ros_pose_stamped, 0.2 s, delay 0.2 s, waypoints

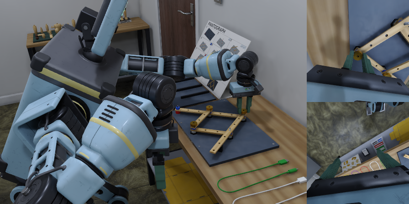R 349 -384 231, 0 -1 -100, 0 100 -1, 110. L 671 153 58, 0 0 -100, -99 -14 0, 25. Base. Camera 386 -996 744, -6 88 -48, 100 3 -8
right_pose: {position: {x: 0.3490, y: -0.3837, z: 0.2307}, orientation: {x: 0.000, y: 1.000, z: -0.003, w: 0.001}}
right_gripper: {position: 0.1100}
left_pose: {position: {x: 0.6708, y: 0.1531, z: 0.0578}, orientation: {x: -0.754, y: 0.657, z: 0.002, w: 0.001}}
left_gripper: {position: 0.0251}
base: {forward: 0.0000, left: 0.0000, turn_left: 0.000}

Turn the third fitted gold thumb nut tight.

right_pose: {position: {x: 0.3491, y: -0.3837, z: 0.2306}, orientation: {x: 0.000, y: 1.000, z: 0.000, w: 0.000}}
left_pose: {position: {x: 0.6704, y: 0.1534, z: 0.0572}, orientation: {x: -0.404, y: 0.915, z: 0.002, w: 0.002}}
left_gripper: {position: 0.0001}
